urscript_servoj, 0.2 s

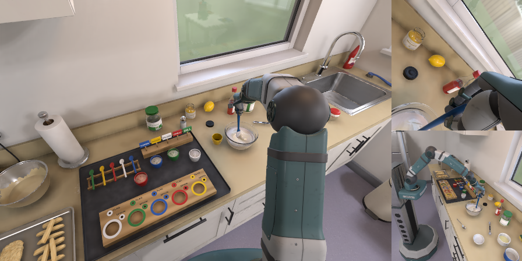R joints 6 35 86 19 -16, 727 -61 182, 5 -18 -98, 99 13 3, 0, tips 15 35 124, 24 51 125, 6 47 124. Torso joints 707. Base. Head -2 44. Camera 22 172 752, 71 -2 -70, -3 -100 0
servoj([0.0997, 0.6086, 1.5034, 0.3337, -0.2846])
rq_move(255)
set_thumb([0.015, 0.035, 0.124])
set_index([0.024, 0.051, 0.125])
set_middle([0.006, 0.047, 0.124])
set_torso([0.707])
set_base([0.000, 0.000, 0.0000])
set_head([-0.0279, 0.7765])

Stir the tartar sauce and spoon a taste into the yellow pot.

servoj([0.1121, 0.6447, 1.4343, 0.3656, -0.2842])
set_thumb([0.019, 0.047, 0.120])
set_index([0.020, 0.039, 0.120])
set_middle([0.006, 0.047, 0.125])
set_base([0.000, 0.000, -0.0001])
